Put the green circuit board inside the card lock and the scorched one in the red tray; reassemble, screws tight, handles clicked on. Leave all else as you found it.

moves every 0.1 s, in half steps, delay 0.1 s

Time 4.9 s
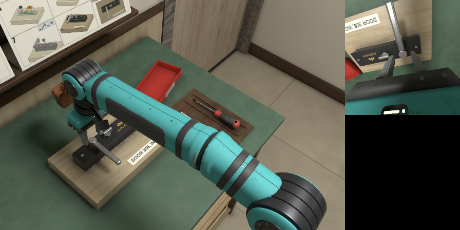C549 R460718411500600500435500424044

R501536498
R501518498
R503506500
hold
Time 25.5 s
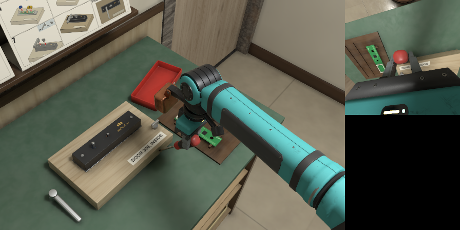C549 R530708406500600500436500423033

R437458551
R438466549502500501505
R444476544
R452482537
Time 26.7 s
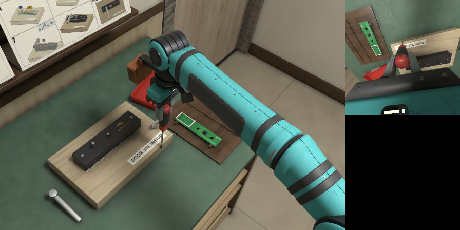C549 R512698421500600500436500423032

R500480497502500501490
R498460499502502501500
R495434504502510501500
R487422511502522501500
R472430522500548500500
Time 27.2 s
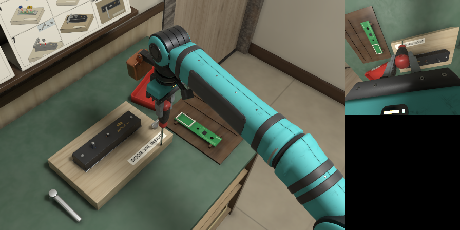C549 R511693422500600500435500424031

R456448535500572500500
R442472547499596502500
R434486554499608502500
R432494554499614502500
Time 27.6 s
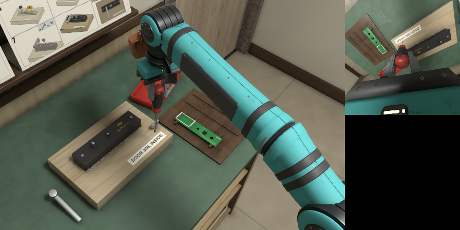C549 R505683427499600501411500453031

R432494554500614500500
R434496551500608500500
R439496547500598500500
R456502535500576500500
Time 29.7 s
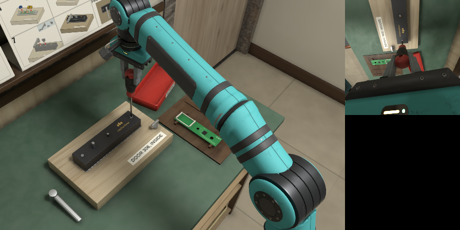C549 R487686443500600500416500554031

R501506498500410500500
R501506496501376498500
R499506494501364498500
R501506498500360500500
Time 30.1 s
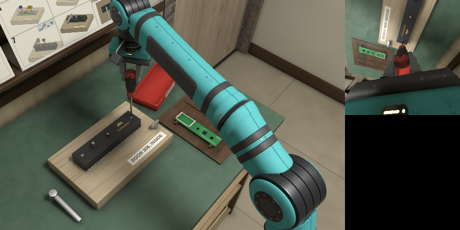C549 R487686443500600500400500505031

R500506500498360499500
R501506498498358499500
R502506497500358500500
R502506497500358500500
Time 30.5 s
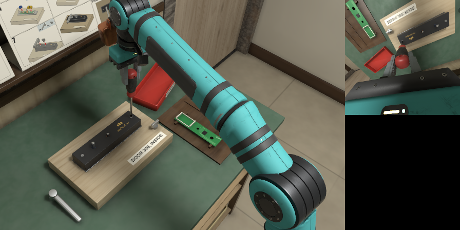C549 R486686443500600500429500429031

R500506500498360499500
R500506500498360499500
R500506500498360499500
R502506497500358500500
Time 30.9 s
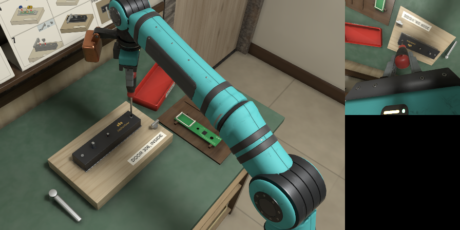C549 R486686443500600500505500400031

R502506497500358500500
R502506497500360500500
R500506497500360497500
R500506497500360497500
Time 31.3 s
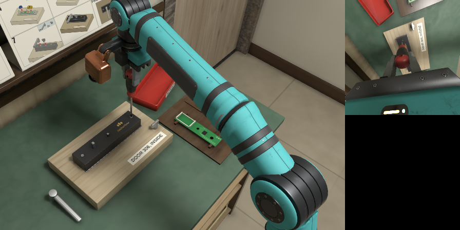C549 R487686442499600501577501436031

R500506497500366497500
R500506500498406499500
R500506500498450499500
hold
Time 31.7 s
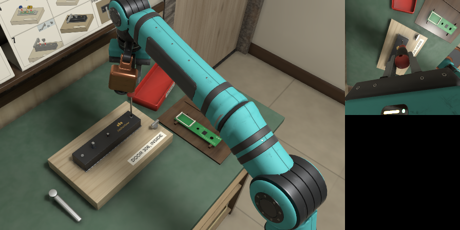C549 R486686442500600500600500500031

hold
hold
hold
R501498498
R502490497500506500500
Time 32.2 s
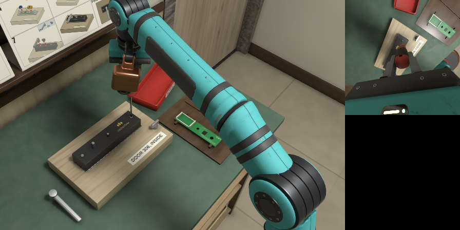C549 R486686442500600500600500504031

R501488498500546500500
R502488494502590501500
R500492500500622500500
R502496501499634502500
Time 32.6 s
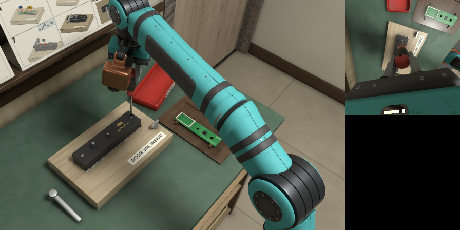C549 R486685442501600500596500472031

R502498501499638502500
R502498497502638501500
R503496495502638501500
R502496497502638501500
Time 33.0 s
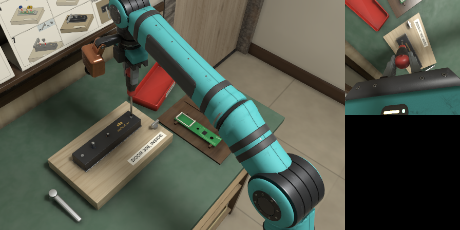C549 R486685443500600500545500411031

R500496500500640500500
R500496500500640500500
R500496500500640500500
R503496500500638500500
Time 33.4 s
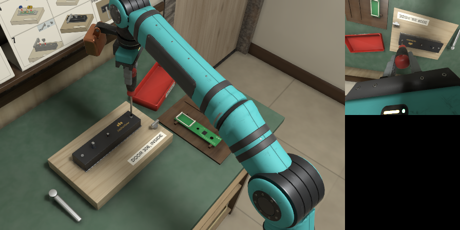C549 R486685443500600499464499407031

R504496498500638500500
R500498497501638498500
R500498497501638498500
R498498496501638498500
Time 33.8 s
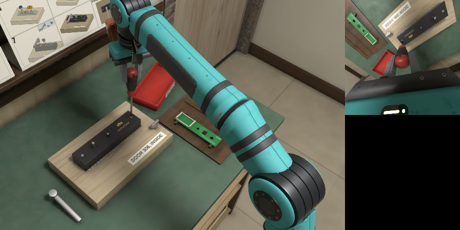C549 R487685443500600500407500463031

R502496497500640500500
R502496497500640500500
R504496498500640500500
R502498497500638500500
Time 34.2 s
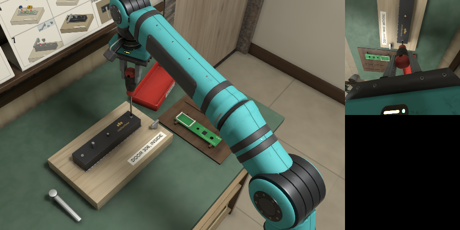C549 R487685443500600500410500544031

R502498497500638500500
R501496496500638500500
R501496496500640500500
R498498499498632499500
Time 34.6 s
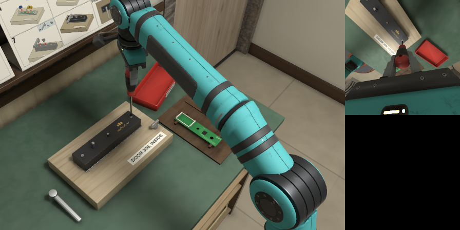C549 R487685442500600501472499596031

R498504499498592499500
R500510497500540500500
R501510498500470500500
R504504501499414502500
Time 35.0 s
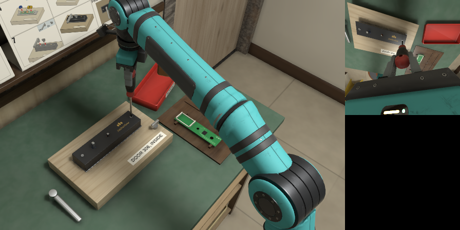C549 R486686442500600500520499598031

R503502502497378500500
R501502498500364500500
R501502496503360500500
R499502494503360500500
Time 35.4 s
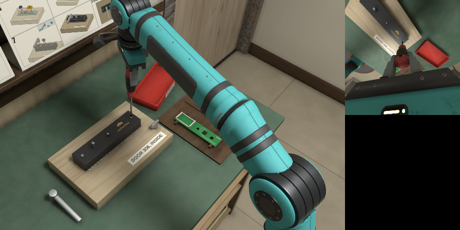C549 R487686443500600500453500588031

R501502498500360500500
R501502498500360500500
R501502498500360500500
R501502498500360500500
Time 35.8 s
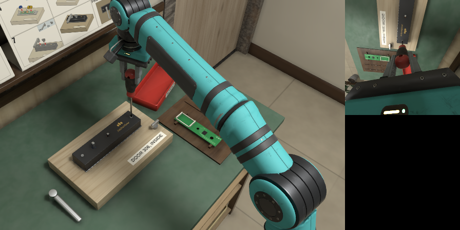C549 R487686443500600500403500524031

R501502498500360500500
R501502498500360500500
R501502498500360500500
R501502498500360500500
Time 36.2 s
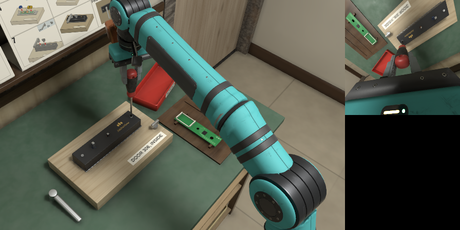C549 R486686443500600500417500445031

R501502498500360500500
R501502498500360500500
R501502498500360500500
R499502494501360498500
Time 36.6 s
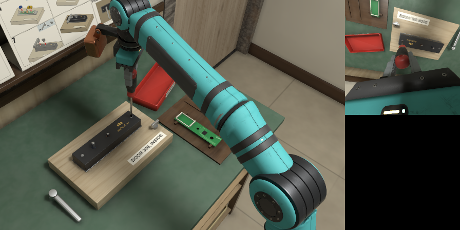C549 R486686443500600500484500401031

R499502494501358498500
R501502498500358500500
R501502498498360499500
R501502498498360499500
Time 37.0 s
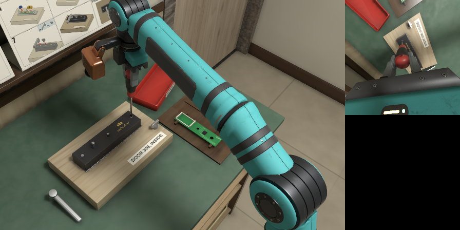C549 R486686442500600501563501422031

R502502497500360500500
R502502497500368500500
R500502500498406499500
R500502500498450499500
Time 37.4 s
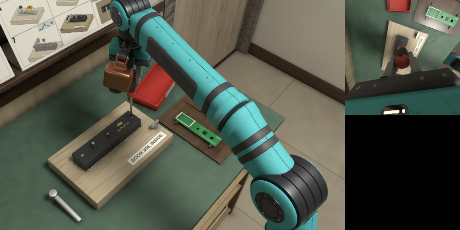C549 R487686442499600500600501491031

hold
hold
hold
hold
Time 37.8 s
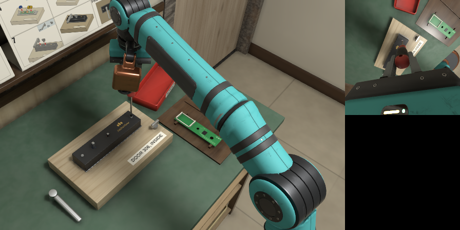C549 R486686443500600500600500505031

R501496498
R501490498500508500500
R501488498500546500500
R503488495502590501500
R501492498500622500500
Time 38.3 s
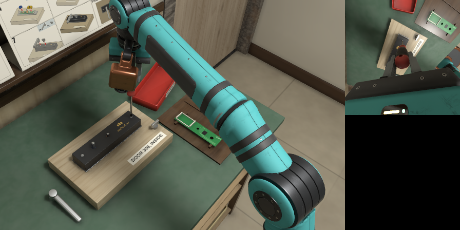C549 R486685443500600500600500490031

R500496497500634500500
R498498499500638500500
R500498497500640500500
R502496497502640501500
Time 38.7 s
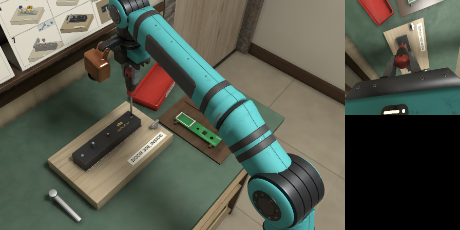C549 R486685443500600500563499422031

R502496497502638501500
R502496497502638501500
R500496500500638500500
R500496500500640500500
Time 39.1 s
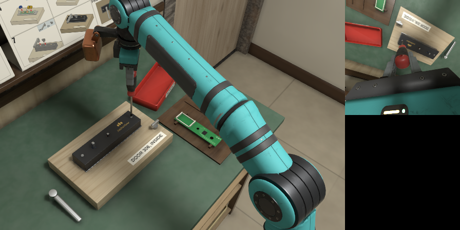C549 R486685442500600500485500401031

R501498498500640500500
R503498500500638500500
R504496498500638500500
R503496500500638500500
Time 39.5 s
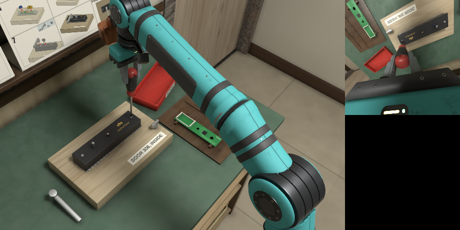C549 R487685443500600500417499445031

R500496497501640498500
R499496494501640498500
R501498496500638500500
R502498497500638500500
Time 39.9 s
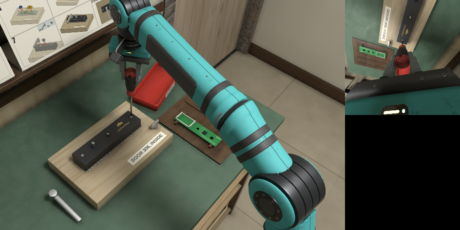C549 R486685443500600500403500525031

R502496497500638500500
R500496500498640499500
R498496499498640499500
R501498496500638500500
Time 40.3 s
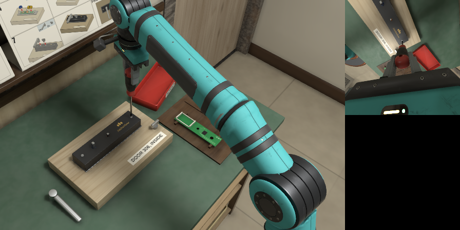C549 R487685443500600500453500588031

R501498496500630500500
R501504496500592500500
R503510500499542502500
R501512498500470500500
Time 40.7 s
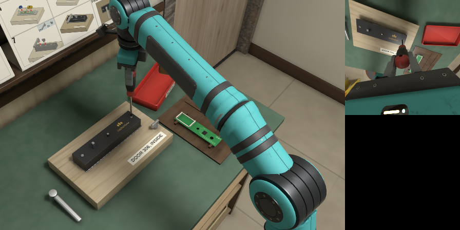C549 R486685442500600500519500598031

R502504497500414500500
R500504497501376498500
R503504500500364500500
R503504500500360500500
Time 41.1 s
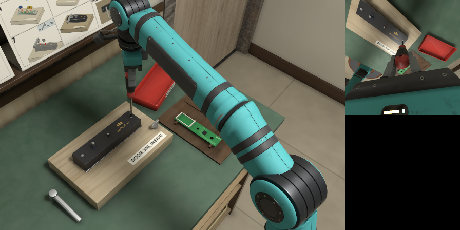C549 R487686442500600500472500596031

R503504500500360500500
R500504497501358498500
R498504499501358498500
R500504497501358498500
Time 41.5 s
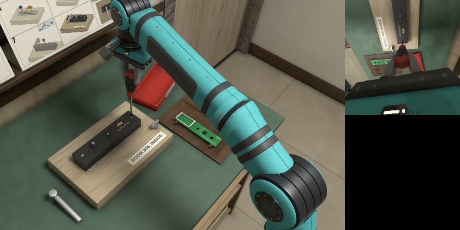C549 R487686443500600500410500544031

R501504498500360500500
R501504498500360500500
R501504498500360500500
R501504498500358500500
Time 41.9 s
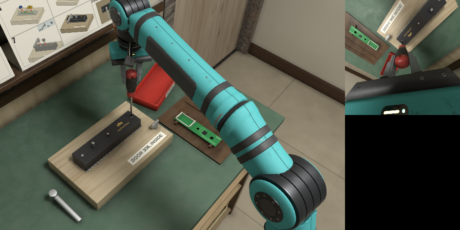C549 R486686443500600500407500463031

R500504497500358500500
R500504497500358500500
R501504498500360500500
R498504499498360499500
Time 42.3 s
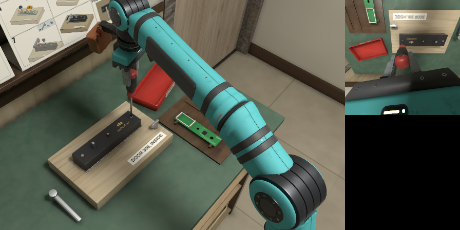C549 R486686442500600501465501406031

R498504499498360499500
R498504499498358499500
R504504498499358502500
R504504498499358502500
